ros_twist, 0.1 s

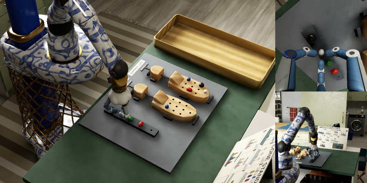R 453 -123 43, 1 2 -100, 87 50 2, 25, tips 0 -20 133, 18 10 132, -17 10 133. Base. Camera 1097 -1032 1357, -36 58 -73, 84 54 1

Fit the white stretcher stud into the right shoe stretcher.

twist: {linear: {x: -0.001, y: 0.008, z: -0.011}, angular: {x: 0.00, y: 0.00, z: 0.00}}
gripper: {position: 0.024}
thumb: {thumb_x: 0.000, thumb_y: 0.000, thumb_z: 0.000}
index: {index_x: 0.000, index_y: 0.000, index_z: 0.000}
middle: {middle_x: 0.000, middle_y: 0.000, middle_z: 0.000}
cmd_vel: {linear: {x: 0.000, y: 0.000}, angular: {z: 0.00}}
